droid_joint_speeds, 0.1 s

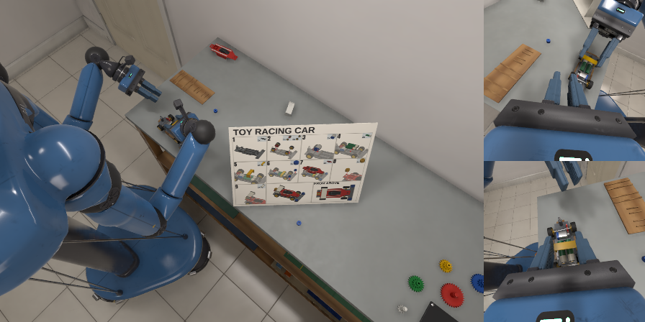R joints -6 -3 122 53 -102 118, 401 -6 66, 4 79 -61, 100 -4 1, 42. L joints 13 -4 128 57 -104 123, 432 109 99, 28 -77 -57, -94 -34 0, 18. Torso joints 557. Base. Camera 113 -594 1002, 32 29 -90, 64 -76 -2

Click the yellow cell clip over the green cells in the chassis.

[-0.02, 0.05, -0.05, -0.03, -0.11, 0.01, 0.65, 0.00, 0.00, 0.00, 0.00, 0.00, 0.00, 0.81, 0.000, 0.000, 0.000, 0.00]
